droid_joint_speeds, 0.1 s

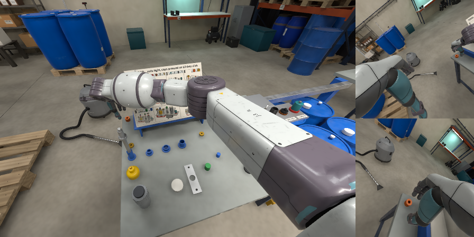R joints 107 2 -92 64 46 -75 76, 892 169 115, -3 -5 -100, 99 -14 -2, 57, tips 21 19 153, 34 97 155, 9 97 154. L joints 60 79 -3 109 76 -86 20, 635 544 433, 1 0 -100, -100 -1 -1, 119, tips 21 14 152, 30 -130 154, 6 -130 154. Torso joints 429. Base. Head -14 44. Camera 219 -20 647, 70 -18 -69, -24 -97 0

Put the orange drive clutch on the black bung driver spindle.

[-0.12, -0.13, -0.02, -0.49, -0.02, 0.30, -0.20, 0.52, 0.000, 0.000, 0.000, 0.000, 0.000, 0.000, 0.000, 0.000, 0.000, 0.00, 0.01, 0.01, 0.01, 0.00, 0.00, 0.00, 0.00, 0.000, 0.000, 0.000, 0.000, 0.000, 0.000, 0.000, 0.000, 0.000, -0.001, 0.000, 0.000, 0.00, 0.00, 0.00]
